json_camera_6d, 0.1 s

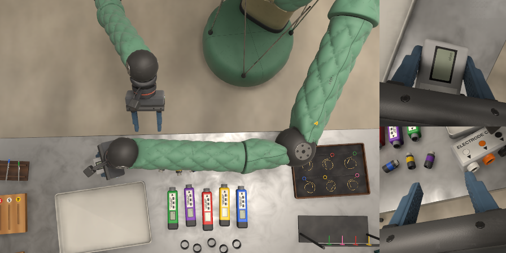R -131 2 988, 0 81 58, -100 1 -1, 60. L -290 127 1042, -51 26 82, -30 -95 11, 55. Camera 1918, 0 -12 -99
{"right": {"position": [-0.131, 0.002, 0.988], "rotation": [0.014, 0.581, -0.814, -1.000, 0.007, -0.011], "gripper": 0.060}, "left": {"position": [-0.290, 0.127, 1.042], "rotation": [-0.806, 0.187, -0.561, -0.298, -0.948, 0.111], "gripper": 0.055}}

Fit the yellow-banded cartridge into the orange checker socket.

{"right": {"position": [-0.110, 0.023, 0.999], "rotation": [0.028, 0.588, -0.809, -0.999, 0.030, -0.013], "gripper": 0.060}, "left": {"position": [-0.284, 0.147, 1.008], "rotation": [-0.789, 0.131, -0.600, -0.237, -0.966, 0.100], "gripper": 0.036}}
